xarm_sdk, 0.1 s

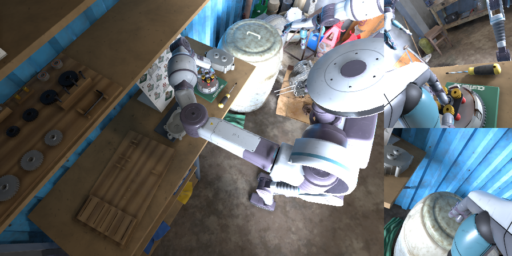R 300 -653 152, 0 0 -100, 94 -35 0, 119, tips 21 -14 152, 30 130 154, 6 130 155. L 699 -221 100, 0 2 -100, 84 54 1, 9, tips 24 -38 133, 26 -79 135, 9 -55 92. Base. Camera 324 556 1185, 23 -37 -90, -89 -44 -5
right.set_servo_cartesian([299.5, -653.1, 151.5, -179.8, 0.2, 69.6])
right.set_gripper_position(850)
right.move_thumb(21.3, -13.6, 151.9)
right.move_index(29.9, 129.6, 153.6)
right.move_middle(5.8, 130.3, 154.5)
left.set_servo_cartesian([699.4, -220.9, 100.4, 179.5, -0.8, 122.4])
left.set_gripper_position(62)
left.move_thumb(24.5, -37.7, 133.3)
left.move_index(26.1, -78.9, 135.3)
left.move_middle(8.9, -54.7, 92.0)
base.move(0.0, 0.0, 0.0)

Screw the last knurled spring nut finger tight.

right.set_servo_cartesian([299.2, -653.5, 151.4, -179.8, 0.3, 69.5])
right.move_thumb(21.2, -13.5, 151.9)
left.set_servo_cartesian([699.7, -220.4, 100.7, 180.3, -0.1, 149.9])
left.set_gripper_position(63)
left.move_thumb(24.5, -38.0, 132.9)
left.move_index(26.6, -79.1, 135.2)
left.move_middle(8.9, -54.7, 92.3)
base.move(-0.1, -0.1, 0.0)
